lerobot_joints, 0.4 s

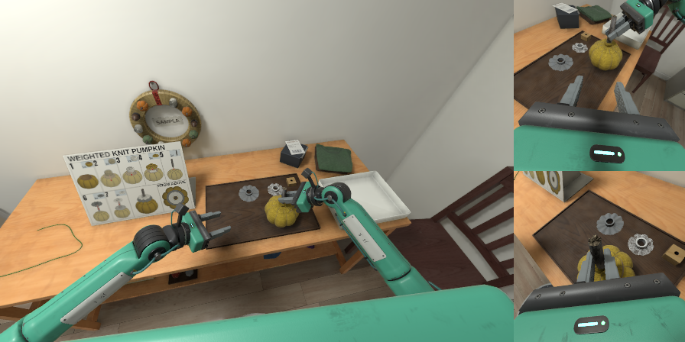R joints 7 29 -17 110 -121 60 -34, 556 -157 142, 45 66 -61, 82 -57 -1, 16. L joints 9 45 -42 126 -131 34 -12, 455 72 183, 44 -78 -44, -87 -50 0, 56. Torso joints 771. Base. Camera 133 -9 762, 68 -7 -73, -11 -99 0
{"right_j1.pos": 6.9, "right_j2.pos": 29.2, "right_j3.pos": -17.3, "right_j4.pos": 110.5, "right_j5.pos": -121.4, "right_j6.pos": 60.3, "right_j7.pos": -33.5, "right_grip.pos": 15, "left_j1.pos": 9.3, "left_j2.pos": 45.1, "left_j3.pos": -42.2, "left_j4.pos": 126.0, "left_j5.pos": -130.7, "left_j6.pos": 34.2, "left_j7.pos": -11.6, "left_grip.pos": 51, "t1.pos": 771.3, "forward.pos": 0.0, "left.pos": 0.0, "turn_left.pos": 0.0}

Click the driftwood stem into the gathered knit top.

{"right_j1.pos": 6.9, "right_j2.pos": 29.1, "right_j3.pos": -17.4, "right_j4.pos": 110.5, "right_j5.pos": -121.5, "right_j6.pos": 60.4, "right_j7.pos": -33.4, "right_grip.pos": 44, "left_j1.pos": 9.2, "left_j2.pos": 45.1, "left_j3.pos": -42.3, "left_j4.pos": 126.0, "left_j5.pos": -130.7, "left_j6.pos": 34.1, "left_j7.pos": -11.7, "left_grip.pos": 51, "t1.pos": 771.4, "forward.pos": 0.0, "left.pos": -0.1, "turn_left.pos": 0.0}
